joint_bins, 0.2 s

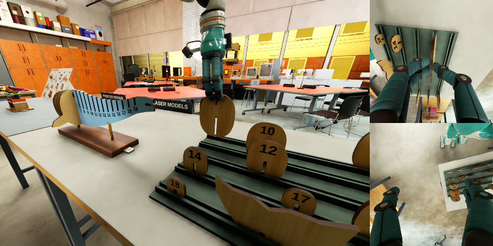R joints 19 147 19 88 -30 109 111, 292 -329 1333, 0 0 -100, 0 100 0, 126, tips 0 -75 146, 12 74 147, -12 74 147. L joints 108 71 -94 92 -66 75 53, 509 239 1013, 1 -15 -99, 97 23 -3, 0, tips 0 9 145, 12 -8 147, -12 -8 146. Torso joints 473. Base. Head 41 20. Camera 178 61 1065, 71 62 -34, 66 -75 0

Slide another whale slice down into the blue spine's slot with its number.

128 128 128 128 128 128 128 255 128 128 128 128 128 128 128 128 128 133 158 129 143 130 136 143 0 128 128 128 128 128 128 128 128 128 128 128 128 128 128 128
